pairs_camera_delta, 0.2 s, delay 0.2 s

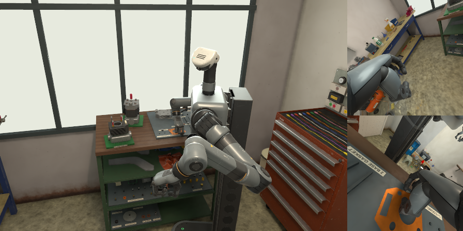R 44 135 1927, -5 90 42, 23 42 -88, 10, tips 17 27 107, 25 63 108, 6 44 75, -13 40 67. L -31 292 955, -2 90 43, 97 12 -22, 10, tips 18 -28 107, 26 -65 109, 6 -44 75, -13 -40 67. Camera 957, 2 -90 -43

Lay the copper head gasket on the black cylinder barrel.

R: position x=+0 y=+3 z=+2 grip=-7 thumb thumb_x=+0 thumb_y=+4 thumb_z=+0 index index_x=+0 index_y=-6 index_z=+0 middle middle_x=+0 middle_y=+0 middle_z=+0 ring ring_x=+0 ring_y=+0 ring_z=+0 | L: position x=+0 y=-1 z=+0 rotation rx=+0.0 ry=-0.1 rz=-0.1 grip=+1 thumb thumb_x=+0 thumb_y=+0 thumb_z=+0 index index_x=+0 index_y=+0 index_z=+0 middle middle_x=+0 middle_y=+0 middle_z=+0 ring ring_x=+0 ring_y=+0 ring_z=+0
